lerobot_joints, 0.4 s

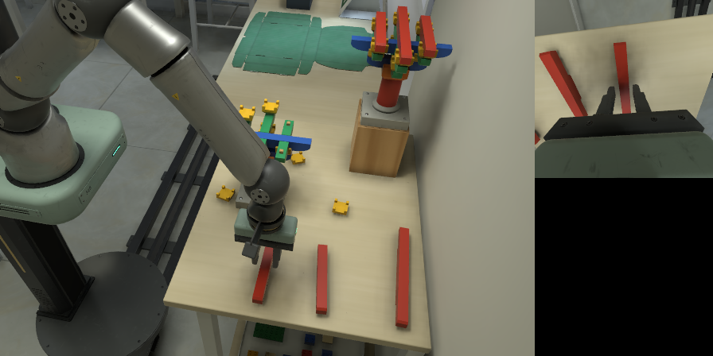R joints 15 43 6 101 -6 37 -96, 561 -99 798, 0 0 -100, -100 0 0, 31. Torso joints 485. Base. Camera 658 -592 1524, -14 70 -70, 98 20 1
{"j1.pos": 15.2, "j2.pos": 43.0, "j3.pos": 5.8, "j4.pos": 100.7, "j5.pos": -6.5, "j6.pos": 36.7, "j7.pos": -95.8, "grip.pos": 29, "t1.pos": 485.1, "forward.pos": 0.0, "left.pos": 0.0, "turn_left.pos": 0.0}

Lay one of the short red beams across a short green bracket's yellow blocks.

{"j1.pos": 15.0, "j2.pos": 45.6, "j3.pos": 5.6, "j4.pos": 100.6, "j5.pos": -6.9, "j6.pos": 34.2, "j7.pos": -95.4, "grip.pos": 29, "t1.pos": 485.1, "forward.pos": 0.0, "left.pos": 0.1, "turn_left.pos": 0.0}
